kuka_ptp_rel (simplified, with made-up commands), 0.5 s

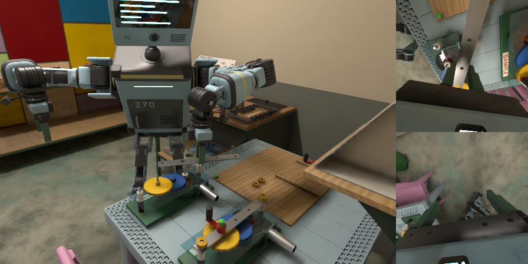R joints 143 81 -99 125 -81 97 -82, 394 -388 932, 1 0 -100, -81 -58 -1, 110. L joints 139 36 -109 99 103 -80 -23, 530 178 890, -1 0 -100, 99 13 -1, 28. Torso joints 339. Base. Camera 1263 96 1308, -91 9 -40, 9 100 2

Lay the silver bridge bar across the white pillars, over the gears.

R: PTP_REL {A1 0.01, A2 -0.04, A3 0.02, A4 0.04, A5 0.01, A6 0.02, A7 0.08}
L: PTP_REL {A1 -0.63, A2 -13.05, A3 -0.33, A4 -5.42, A5 2.23, A6 2.78, A7 32.90}
L: GRIP(19.3)
